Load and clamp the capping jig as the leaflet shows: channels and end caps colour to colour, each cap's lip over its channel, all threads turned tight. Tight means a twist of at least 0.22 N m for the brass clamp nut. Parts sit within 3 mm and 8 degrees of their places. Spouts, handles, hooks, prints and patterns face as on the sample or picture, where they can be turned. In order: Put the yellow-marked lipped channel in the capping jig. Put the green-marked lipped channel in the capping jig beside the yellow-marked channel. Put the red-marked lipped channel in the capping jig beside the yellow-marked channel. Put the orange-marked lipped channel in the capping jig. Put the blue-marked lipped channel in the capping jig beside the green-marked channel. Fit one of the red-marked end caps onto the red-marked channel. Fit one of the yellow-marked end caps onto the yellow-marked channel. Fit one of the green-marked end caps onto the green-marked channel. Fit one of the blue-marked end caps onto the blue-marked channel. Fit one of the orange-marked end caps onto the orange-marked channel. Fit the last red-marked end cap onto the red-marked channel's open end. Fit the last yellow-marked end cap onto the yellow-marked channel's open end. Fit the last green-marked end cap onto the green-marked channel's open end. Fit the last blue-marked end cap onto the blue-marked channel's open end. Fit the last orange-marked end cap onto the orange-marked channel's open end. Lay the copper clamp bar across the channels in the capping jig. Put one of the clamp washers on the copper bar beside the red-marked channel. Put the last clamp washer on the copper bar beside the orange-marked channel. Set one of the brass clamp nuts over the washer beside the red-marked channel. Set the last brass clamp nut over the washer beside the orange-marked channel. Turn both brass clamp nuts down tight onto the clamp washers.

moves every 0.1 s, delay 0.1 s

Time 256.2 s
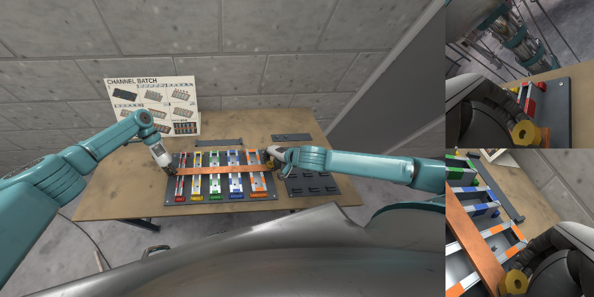C556 R549639326500600499472501596027t514524624i522565625m504566625e620568275 L443639320501600500440500580027t516476624i521433625m503434625e414570278 E485555

R502499500500550499500 L500499501500549501500t500476493i500515495
R502500500500538499500m501490496 L500499501500538500500t501475493i500516495m501509497
R502500499500523499500t501521494i499487496m501491497 L500500500500523500500
Rt501517495i499490497m501492497 Lt500478494i499514496m501508497
Rt501519495i498489496m500492497 Lt500483496i499511497m500507498
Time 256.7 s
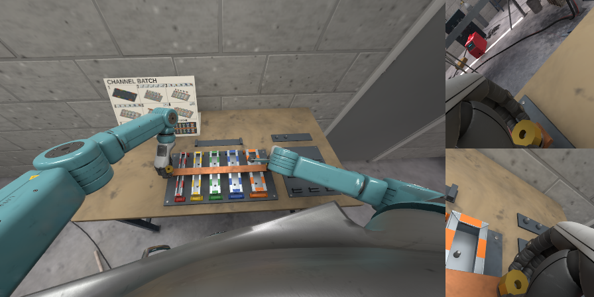C556 R550639327499600500547500588026t514524624i522564625m504566626e605589273 L443640320500600500512500599026t515476624i522434625m504435625e427566284 E485555

Rt501522494i498487496m500491497
Rt502525493i498485495m500490496
Lm501507497
hold
Rt501524492
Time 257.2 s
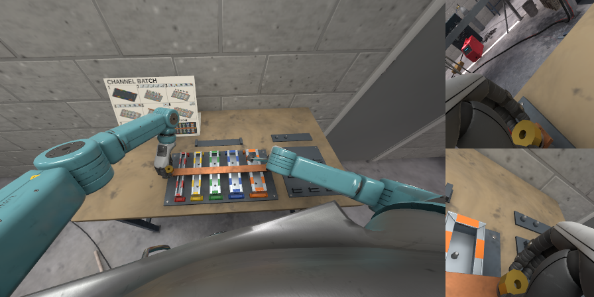C556 R550640327500600500549500587026t515524624i521565625m504566626e604590273 L442639320500600500513500599027t515476624i521434625m504435626e427566284 E485555

L501499499
hold
hold
Rt501522493i499486495m500491496 Lt501484496i499510497m500506498
R502499499500497500500t500510498i500494498m500496499 L501499500500498500500t500493499i500504499m500503499
R501499499500493500500t500499500i500501500m500501500 L501499500500494500500t500501500i500499500m500499500
